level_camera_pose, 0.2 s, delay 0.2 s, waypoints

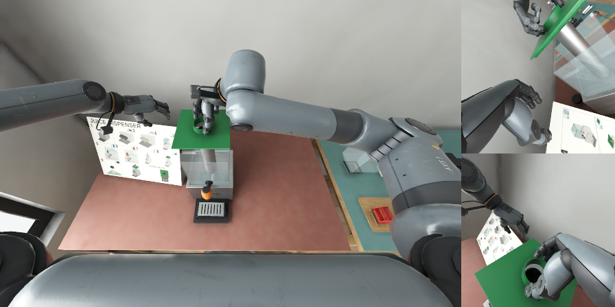R -86 338 354, -31 94 -12, -37 0 93, 52, tips 15 9 123, 26 77 125, 6 78 124, -14 43 56. L -280 426 458, 7 94 33, -87 22 -45, 55, tips 17 -11 124, 27 -82 125, 6 -83 125, -13 -40 66. Base. Head 0 55. Camera 747, 0 82 57, 100 0 0
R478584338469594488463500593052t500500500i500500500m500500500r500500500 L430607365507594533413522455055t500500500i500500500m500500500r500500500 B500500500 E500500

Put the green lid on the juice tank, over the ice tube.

R479586338468594489463499593037t502525497i499487498m500488498 L430606365506594533413521456056i500499500
